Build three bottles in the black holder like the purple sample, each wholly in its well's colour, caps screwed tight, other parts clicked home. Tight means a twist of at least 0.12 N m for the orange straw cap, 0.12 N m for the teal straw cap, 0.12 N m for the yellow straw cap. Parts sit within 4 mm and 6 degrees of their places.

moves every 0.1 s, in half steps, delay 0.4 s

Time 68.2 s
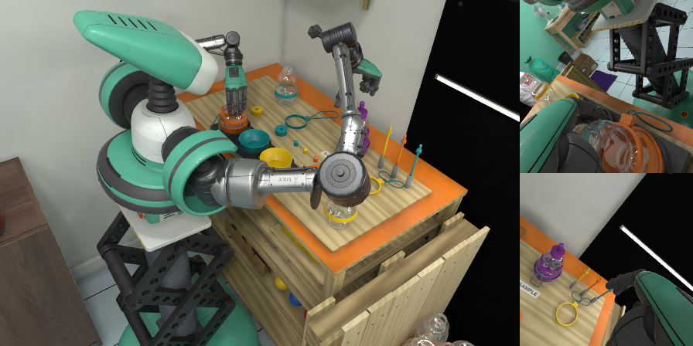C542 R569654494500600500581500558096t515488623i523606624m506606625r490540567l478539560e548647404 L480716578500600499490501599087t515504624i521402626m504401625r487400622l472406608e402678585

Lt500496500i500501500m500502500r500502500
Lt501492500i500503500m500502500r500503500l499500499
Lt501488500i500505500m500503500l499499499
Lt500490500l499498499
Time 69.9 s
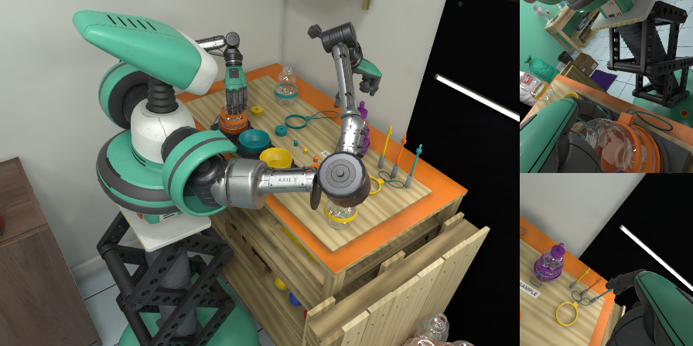C542 R568654493501600500581499558096t515488623i523606624m506606625r490540567l478539560e548647404 L480717578501600499490501599061t515490624i521415625m504414625r487416622l472417609e402678584

hold
L501534502t500498500
L501522502t500499500
L499508503t500501500i500499500m500499500r500499500l500499500
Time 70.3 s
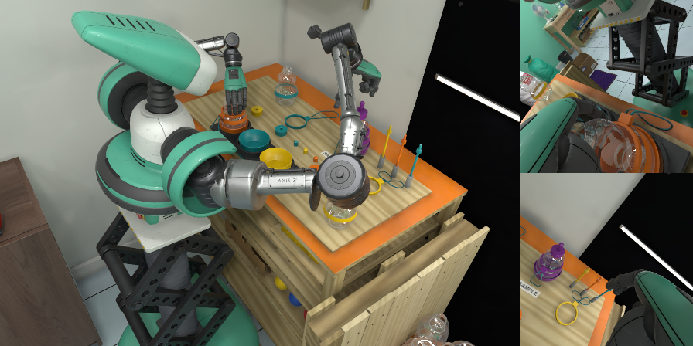C542 R568654493501600500581499558096t515488623i523606624m506606625r490540567l478539560e548647404 L480717578501600499490501600061t515491624i521415625m504415625r487416622l472418609e402678584

L499506503498500501500t500501500i500498500m500498500r500498500l500498500e498492501
Lt500503500i500497500m500497500r500497500l500497500
L500504500t500504500i500497500m500497500r500497500l500496500
L500502500t500509500i500493500m500493500r500494500l500493500
L501490502t500516500i500490500m500485500r500489500l501490498
L499472503t500519499i500490501m500478499r500485500l501488496
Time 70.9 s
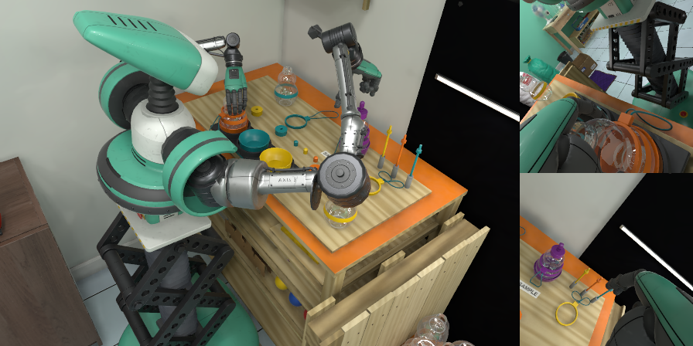C542 R569654494500600500581500558096t515488623i523606624m506606625r490540567l478539560e548647404 L480717578500600499490501600061t515490624i521414625m504414625r487415622l472417609e402678585

L500446500t500514499i500490500m500483500r500488500l500490495
L499426498t500505499i500494499m500496500l499492496
L501404497500496500500t500499500i500497499
L507396496500488500500t500498501m500504501
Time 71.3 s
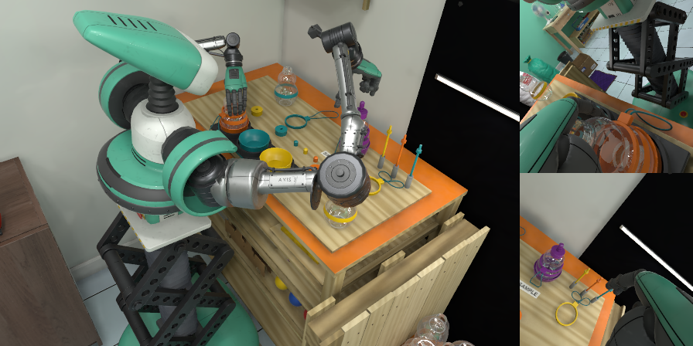C542 R568654494501600500581500558096t515488623i523606624m506606625r490540567l478539560e548647404 L480717578500600499490501600077t515499624i521406625m504407625r487408622l472408608e402677585

L532416475500466500500
L560452453499442503500m500501500
L581494437499430503500
L588524433500426500500e507500500
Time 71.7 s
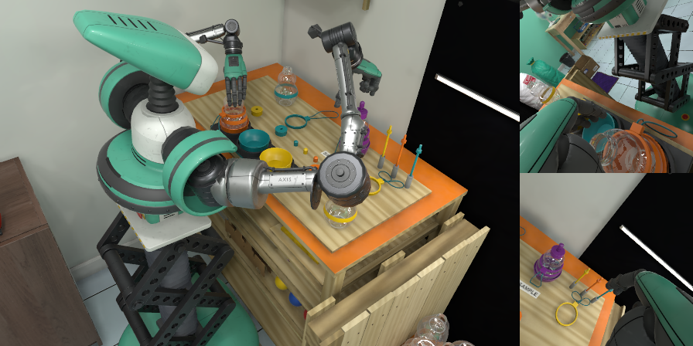C542 R569654494501600500581500558096t515488623i523606624m506606625r490540567l478539560e548647405 L480703578500600499489502599096t515511623i521397625m504394625r487396622l472399604e404674585

L588542433502426499500e507502500
L588544433501426497500
L588548433499426498500
L588548433499426498500
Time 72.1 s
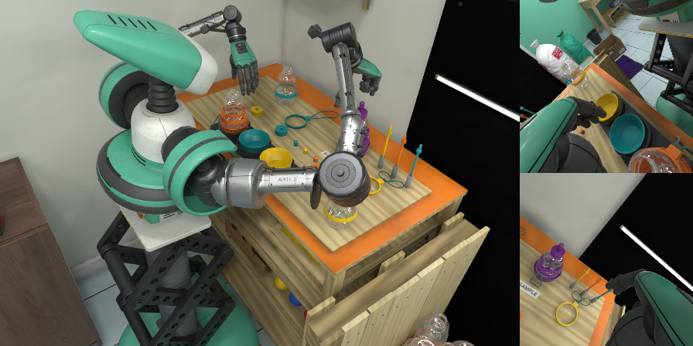C542 R568654494501600500581500558096t515488623i523606624m506606625r490540567l478539560e548647404 L490691570499600499457501590096t515510624i521396624m504396625r487396622l472398604e407672586

L588546433502428499500
L589546432502428499500
L589546432501428497500
L588546430501426497500
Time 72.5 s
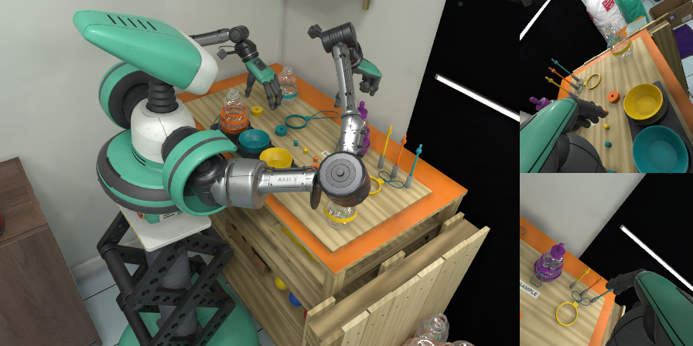C542 R568654494501600500581500558096t515488623i523606624m506606625r490540567l478539560e548647404 L506698559500600499422500562096t515510624i521396624m504396625r487396622l472398604e411674586

L588546430502426499500
L587548431502426499500e634518442
L584556435502426499500
L580562440502428499500
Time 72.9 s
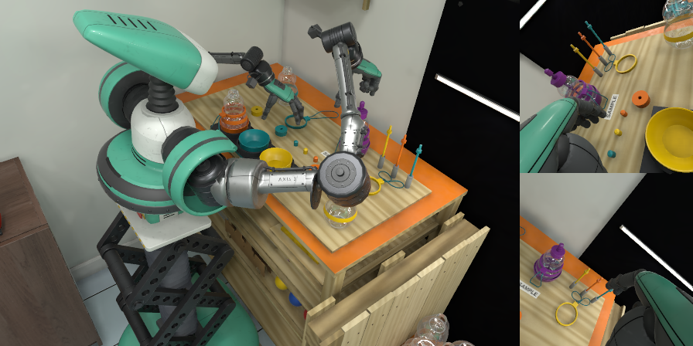C542 R569654494501600500581500558096t515488623i523606624m506606625r490540567l478539560e548647404 L526709544499600499401499510096t515510624i521396624m504396625r487396622l472398604e428677585

L563570451502434499500
L545570462502446499500
L523560481502466499500
L509544492
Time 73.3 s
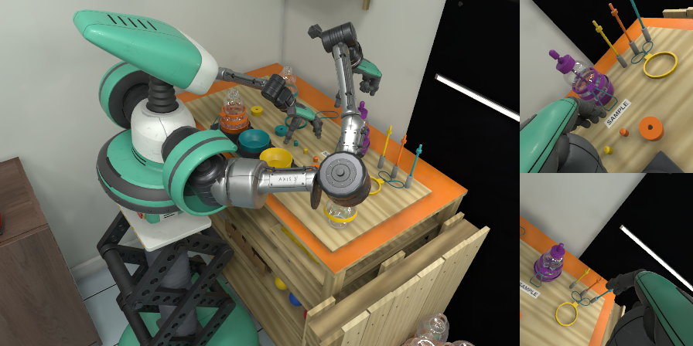C542 R569654494501600500581500558096t515488623i523606624m506606625r490540567l478539560e548647404 L543718531500600499408499460096t515510624i521396624m504396625r487396622l472398604e454681574

L502524499
hold
hold
hold
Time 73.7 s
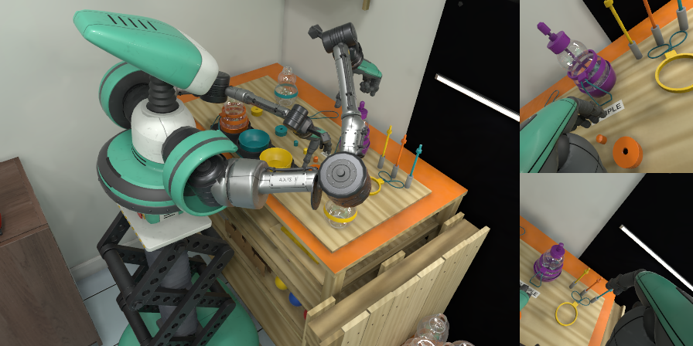C542 R569654493500600500581500558096t515488623i523606624m506606625r490540567l478539560e548647404 L553731523500600499429500429096t515510624i521396624m504396625r487396622l472398604e469688559

hold
L498500501t500501500i501499500m501500500r500507501l500501500
Li502499500m501499500r500534496l502520506
Lt500502500i502499500m502498500r502560470l505550497
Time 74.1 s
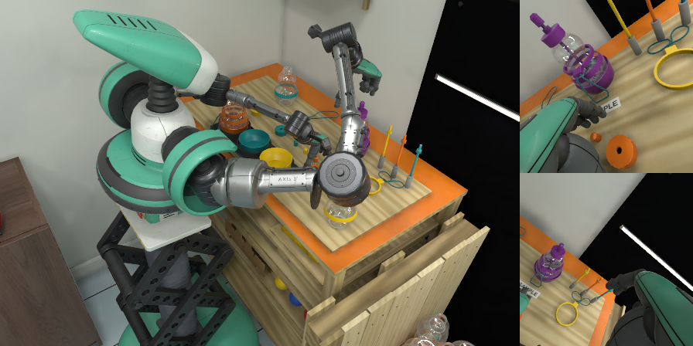C542 R569654494501600500581500558096t515488623i523606624m506606625r490540567l478539560e548647404 L554734523501600500430500428096t515510624i521396624m504396625r487396622l472398604e469689558

Lr503550450l507557468
Lr502524453l504535451
Ll501509464
hold
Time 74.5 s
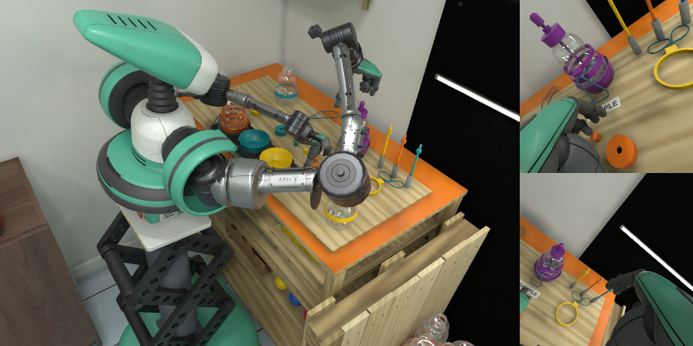C542 R569654494500600500581500558096t515488623i523606624m506606625r490540567l478539560e548647404 L554734523501600500430500428096t515511623i523395624m505395625r487422620l474414610e469689558

Lr500500498
L500508500t500495501i500505501m500505500r500500499l500499496
L500522500e500502500
L500534500t500495501i500505500m500505500
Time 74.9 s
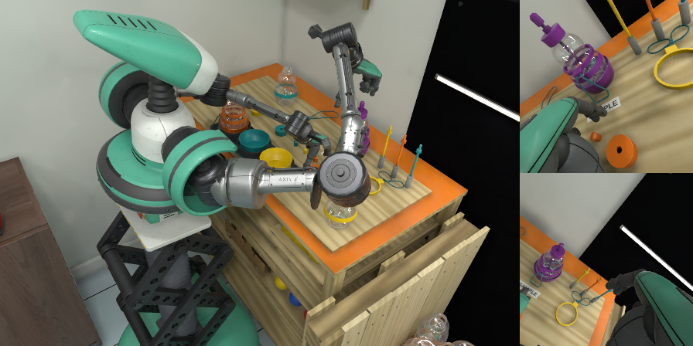C542 R569654494500600500581500558096t515488623i523606624m506606625r490540567l478539560e548647404 L554734523501600500430500428096t515512623i523394624m506394625r490460569l479462565e469689558

L500534500t500493500i501505500m500505500
L500528500t500494500i501505500m501505500
L500520500t500495500i500505500m501505500
L500514500t500494500i500505500m500505500
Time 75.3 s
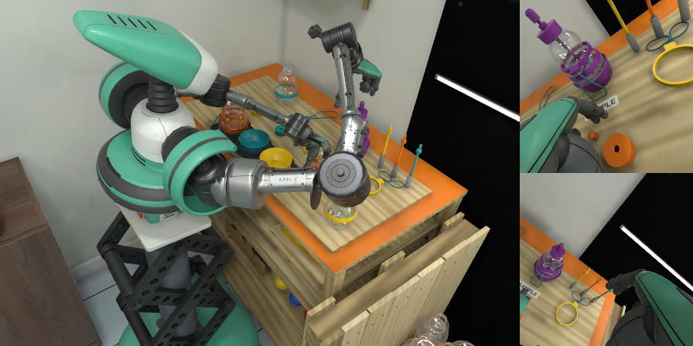C542 R569654494500600500581500558096t515488623i523606624m506606625r490540567l478539560e548647404 L554737523500600500430500428094t515508624i523400625m506398625r490460567l478461560e469689558

Lt500494500i500505500m500505500
Lt500494500i500505500m500505500
Lt500494500i500505500m500505500
Lt500495500i500505500m500505500
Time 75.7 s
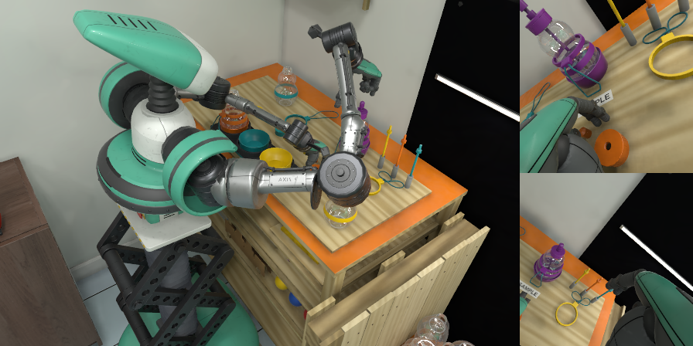C542 R569654494500600500581500558096t515488623i523606624m506606625r490540567l478539560e548647404 L554743523500600500430500429080t515501624i524406625m507404625r490460567l478461559e468691558

Lt500495500i500505500m500505500
Lt500495500i500505500m500505500
Lt500495500i500505500m500505500
Lt500496500i500505500m500505500
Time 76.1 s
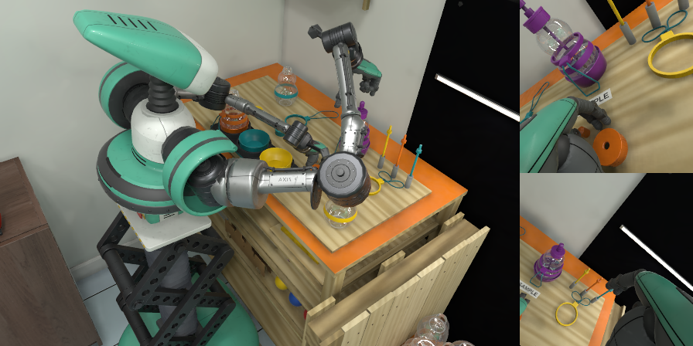C542 R569654494500600500581500558096t515488623i523606624m506606625r490540567l478539560e548647404 L554743523500600500430500428066t515493624i524413625m506411625r490460567l478461559e468692557

Lt500496500i500505500m500505500
Lt500496500i500505500m500505500
Lt500496500i500505500m500505500
Lt500496500i500505500m500505500
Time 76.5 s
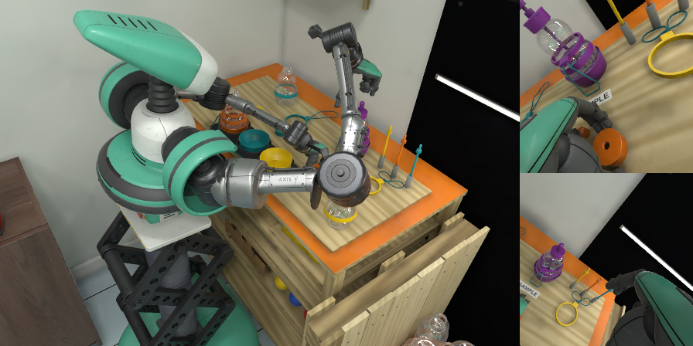C542 R569654494500600500581500558096t515488623i523606624m506606625r490540567l478539560e548647404 L554743523501600500430500428055t515488624i524419625m506417625r490460567l478461559e468692557

Lt500496500i500505500m500505500
Lt500501500i499500500m500505500
Lt501495499i500503499m500502499r500500499
Lt502480496i499509498m500507497r500500497l501500498
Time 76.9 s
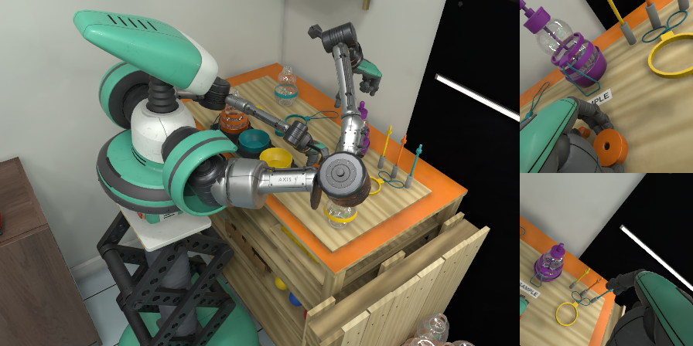C542 R569654494500600500581500558096t515488623i523606624m506606625r490540567l478539560e548647404 L554743523501600500430500428042t515482624i524426625m506424625r490460567l478461559e468692557

Lt503467491i499515497m499513496
Lt503465489i498517496m499515495r500500497l501499497
Lt503466489i498519495m500517495r500500497
Li498520495m500518494r500500497l501500498
